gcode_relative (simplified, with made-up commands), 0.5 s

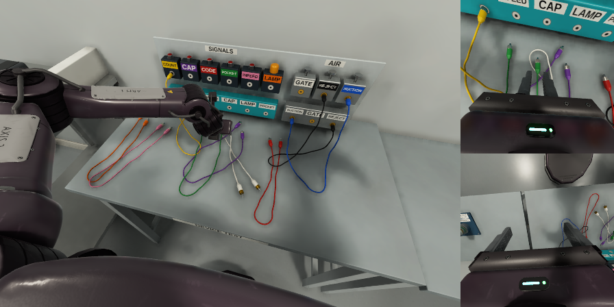R 343 -384 382, 0 0 -100, 0 100 0, 110. L 625 185 65, 64 6 -76, 10 -100 0, 23. Base. Head 14 52. Camera 127 18 584, 60 15 -79, 24 -97 0

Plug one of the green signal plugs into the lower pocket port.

T1 G91 G1 X0.5 Y-0.2 Z-0.2
T2 G91 G1 X33.8 Y0.7 Z-35.1 A0.0 B0.2 C3.0 S22.5
